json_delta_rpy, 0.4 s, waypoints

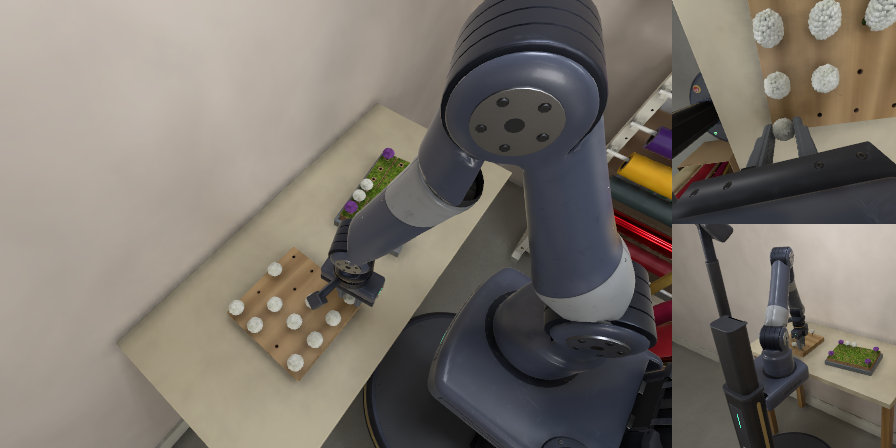R 366 120 64, 0 0 -100, 99 14 0, 28. Base. Camera 228 332 770, 33 -40 -86, -78 -63 -1

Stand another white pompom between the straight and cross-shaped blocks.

{"arm": {"position": {"x": 11.0, "y": -21.8, "z": 63.0}, "rotation": {"roll": -0.3, "pitch": -0.3, "yaw": -0.1}, "grip": 0.17}, "base": {"forward": 0.4, "left": -0.6, "turn_left": 0.0}}
